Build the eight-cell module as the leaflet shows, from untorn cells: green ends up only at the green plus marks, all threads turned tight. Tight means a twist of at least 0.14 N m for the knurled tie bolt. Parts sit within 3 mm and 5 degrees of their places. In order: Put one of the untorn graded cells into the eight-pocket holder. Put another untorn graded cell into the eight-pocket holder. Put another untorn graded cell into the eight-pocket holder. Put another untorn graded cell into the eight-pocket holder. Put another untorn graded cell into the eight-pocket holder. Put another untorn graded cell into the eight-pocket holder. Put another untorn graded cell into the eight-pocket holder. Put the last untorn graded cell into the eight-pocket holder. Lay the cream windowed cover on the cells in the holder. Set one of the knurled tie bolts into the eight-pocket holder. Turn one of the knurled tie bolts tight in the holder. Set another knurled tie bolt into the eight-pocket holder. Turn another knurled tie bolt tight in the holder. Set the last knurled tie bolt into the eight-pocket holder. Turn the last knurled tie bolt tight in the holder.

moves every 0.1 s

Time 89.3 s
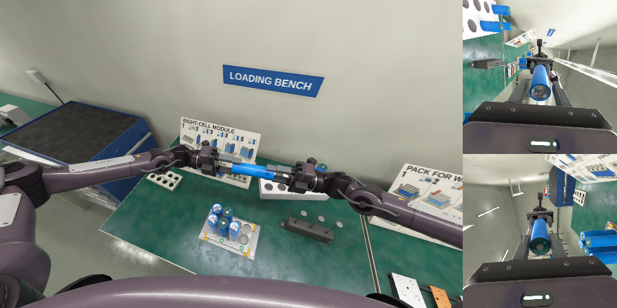C549 R529603321403500523500600500039e631562243 L509603326597500478499400500053e391567284

hold
L499500499500500500460
L499500499500500500490
L499500499500500500490
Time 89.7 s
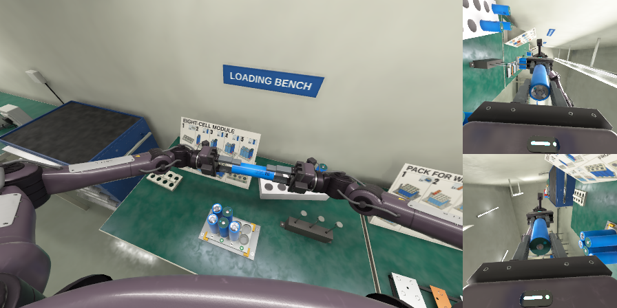C549 R529603321403500523500600500039e631562243 L509603326597499477499400500040e391567284

L499499499500500500490
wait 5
R500499499501500500513
hold
hold
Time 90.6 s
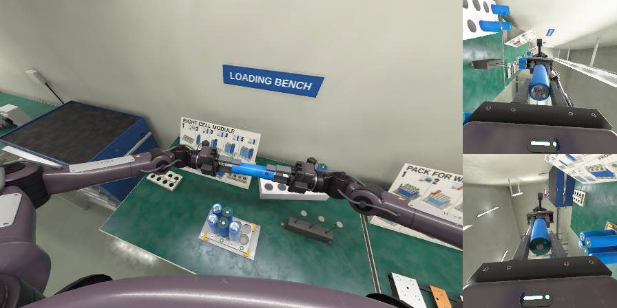C549 R529603321403500523501600500039e631562243 L509603326597499477499400500040e391567284

hold
R499499498
L500497498
R509500496
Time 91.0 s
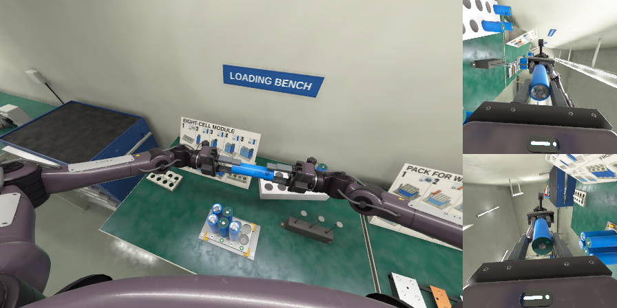C549 R529602321403500523500600501052e631562243 L509603326597500478500400500040e391567284

R527500493499500500500
R540505496496502496500 L496501497502501502500
R545514503491506489500 L489506496505504506500
R545521511487509483500 L490512493509507511500
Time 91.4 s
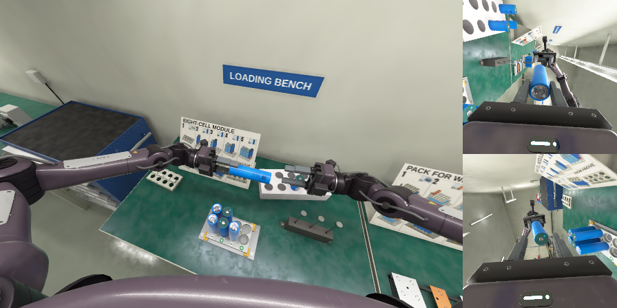C549 R547607322405513528511599490052e632556235 L506606325596509474508401494040e391564285

R543524516484511479500 L500518488513510517500
R540525517483512478500 L509520485515513520500e521465524
R540525515483512478500 L510521485515513521500e525464525
R541524514482512477500 L508521485515513521500e529466522
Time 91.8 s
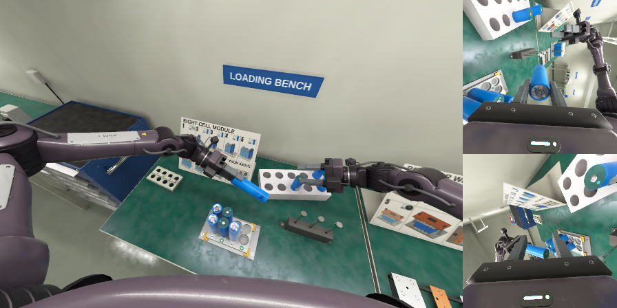C549 R566618329421551536537585462052e633553231 L510616319581546463536412468040e398549293

R540523513482512477500 L507520485515513521500
R540522512483512477500 L506519487515513521500
R539521512483512478500 L504518488515513521500
R539522512482512478500 L504518488515513521500
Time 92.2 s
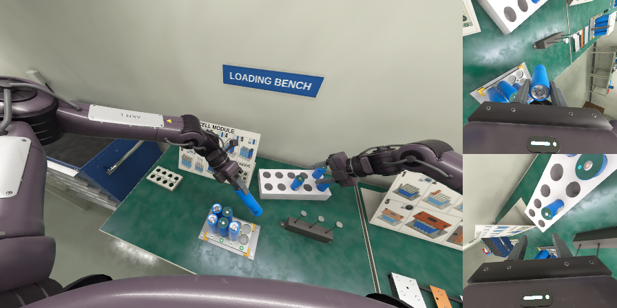C549 R584628335450581530551556434052e632555239 L512625314551578465552439441040e414535302

R540522512482512477500e491505546 L505517488515512521500
R542521512482511477500e486502549 L505517489515512521500
R543520512483511477500 L505517489515513521500
R539520509483511479500 L504517488515513521500
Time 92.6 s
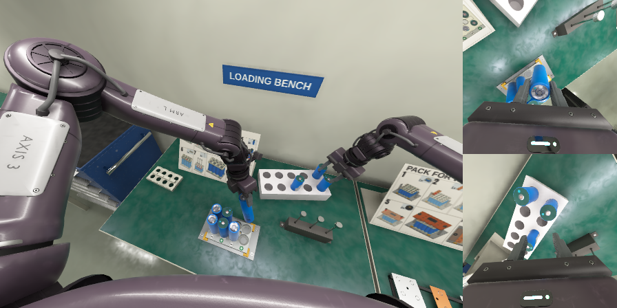C549 R603638340484598511550518415052e627556258 L515634309516596479553474419040e439524305

R535517508486510482500e476496548 L503518487515513521500
R524511506490507486500e478492538 L497520486513511518500
R511503503 L487522485508506512500
L484516488504503505500
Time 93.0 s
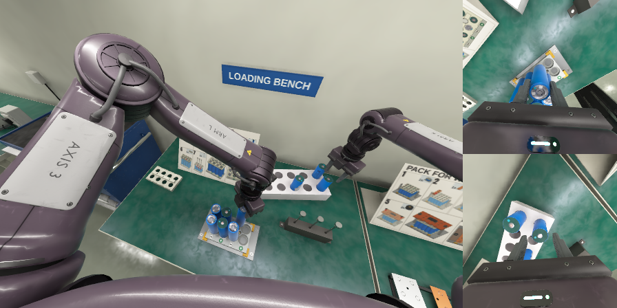C549 R612642343499600500544500410052e619554271 L512644304491599495545500411040e461523303

L490506493
hold
L499498500
hold
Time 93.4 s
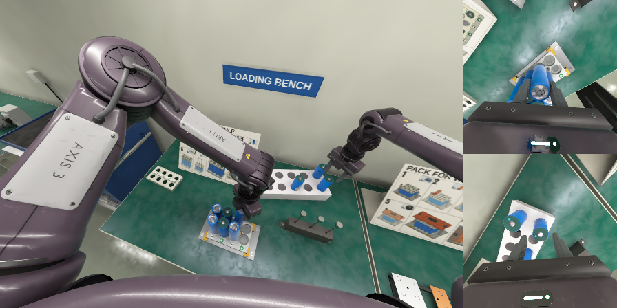C549 R612642343500600500544500410052e620554272 L511645303491599496544500410040e463524303

hold
hold
R498498498
hold
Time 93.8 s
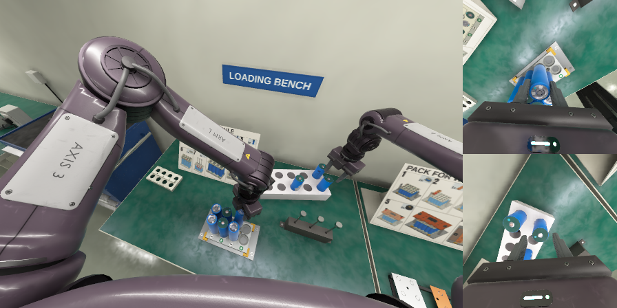C549 R612642343500600500544500410052e619554272 L511645303491599495544500410040e462524303

hold
hold
hold
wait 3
R498511498e496501505 L497502498
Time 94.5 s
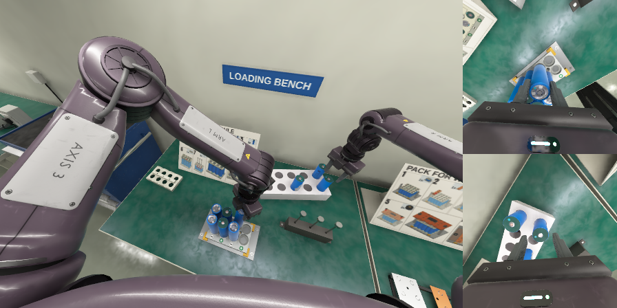C549 R612642343500600500544500410052e619554272 L511645303491599495544500410040e462524303

R499523498e494502510 L495507497
R500526499500500499500e493508508 L495509497
R499523499e493509509 L496508498
R499514497e495507506 L497506498e498510504
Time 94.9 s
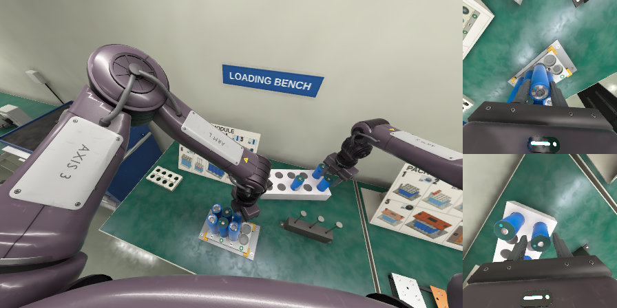C549 R612653343500600500544500410052e617557274 L510649302491599495544500410040e462526304

R499503498 L499503499e497511504
L500501499e498510503
L502499499e498508503
L502499500
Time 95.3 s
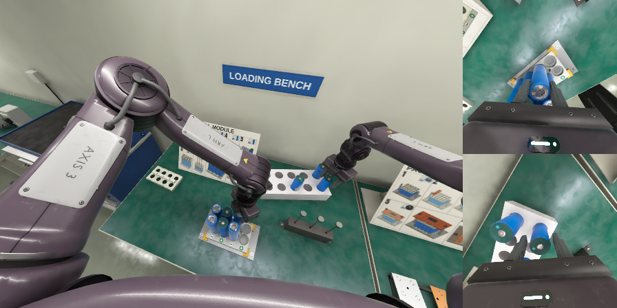C549 R612654343500600500544500410052e618557274 L510650303491599495544500410040e461530306

L501501500
L498501499501500498500
L496501498502500496500
R498499498 L494502497503500495500
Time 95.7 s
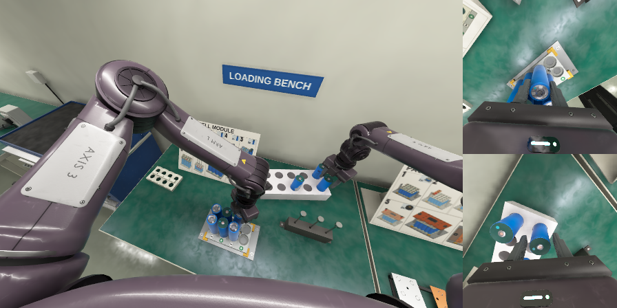C549 R612654343500600500544500410052e617557274 L510652302493600496544500410040e459531306

L493503496503500495500
L494502497502500495500
L495500497501500497500
L497500498
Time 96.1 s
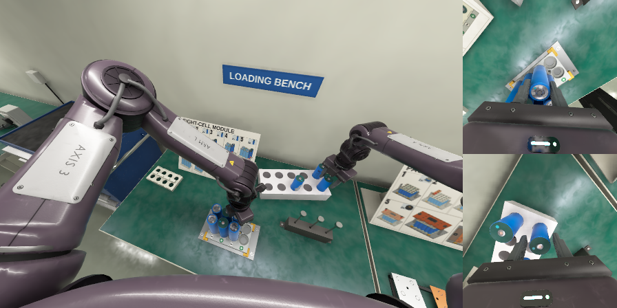C549 R612654343500600500544500410052e618557274 L508653302500600500544500410040e454531307

L498500498500500500500
hold
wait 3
R498498499
hold
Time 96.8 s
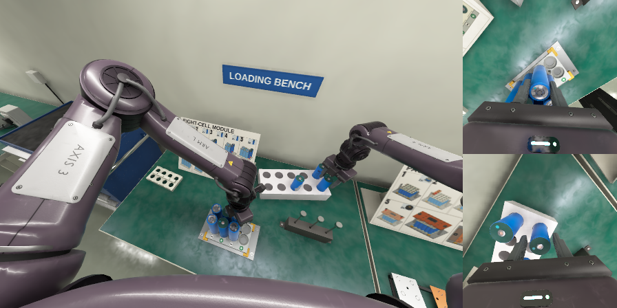C549 R612654343500600500544500410052e617557274 L508653302500600500544500410040e454531307

R498498499
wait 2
R499498499500500500460 L499500498500500500513
R499498499500500500460
R499499498500500500460
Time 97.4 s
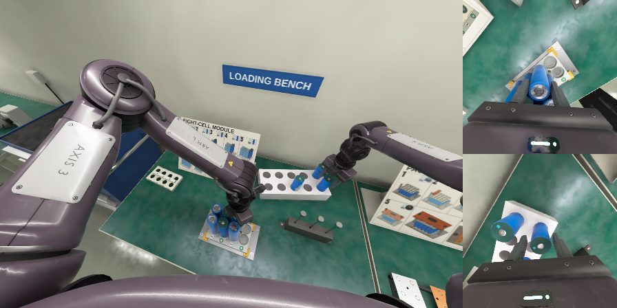C549 R612654343500600500544500410050e617557274 L508653301500600500544500410052e454531307

L499500499
R499499499500500500460
R499499499500500500490
R499496499500500500490 L499496499
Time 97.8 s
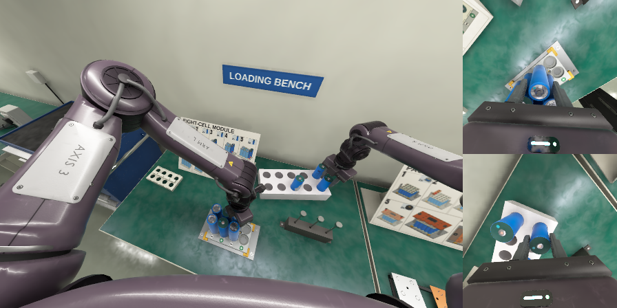C549 R612654343500600500544500410039e617557274 L508653301500600500544500410053e454532307

R499481499500500500490 L499482499
R498463499e502482498 L497467500500499500500
R497450498e503472498 L486462503500494500500
R494448496e501469498 L474466507500487500500
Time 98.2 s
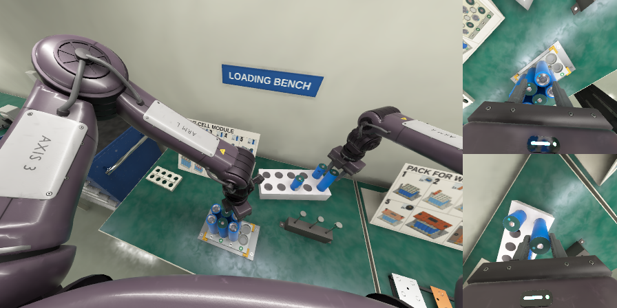C549 R611638342500600500544500410039e618550272 L503640303500600500550500413053e447523305

R481457490e501472496 L462477512500481500500
R468472482e501475494 L454488516500477500500
R460489476499500501500e502484493 L451493517500475500500
R455499474499500502500e501495497 L452493517500475500500
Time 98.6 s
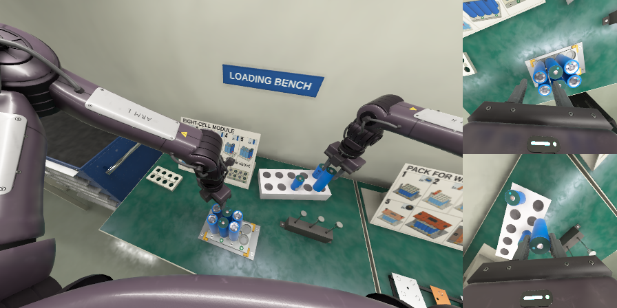C549 R598629335499600499544500410039e621539268 L485634310501600500577500436053e428519301

R454504472499500502500e501501499 L453493517500475500500e454510488
R455505472499500502500e499503502 L453493516500475501500e450518486
R454504473499500502500e497503505 L451493516500474501500e453518482
R453503474e495502508 L451493517500475500500e458517480
